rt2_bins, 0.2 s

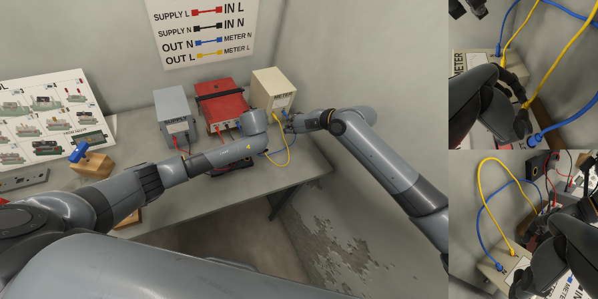R 658 -152 132, 85 12 -51, -32 88 -34, 28, tips 17 16 108, 27 76 109, 6 44 75, -13 40 67. L 663 22 66, 47 51 -72, -63 76 13, 0, tips 18 -34 108, 25 -56 109, 6 -46 63, -14 -43 56. Base. Head 12 55. Camera 120 14 634, 56 12 -82, 21 -98 0

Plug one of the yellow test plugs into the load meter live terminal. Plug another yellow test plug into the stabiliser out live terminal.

0 128 128 128 128 128 128 180 128 128 128 128 128 128 128 128 128 128 128 128 131 131 128 128 128 128 255 128 127 127 128 129 128 128 128 128 128 128 129 128 128 128 128 128
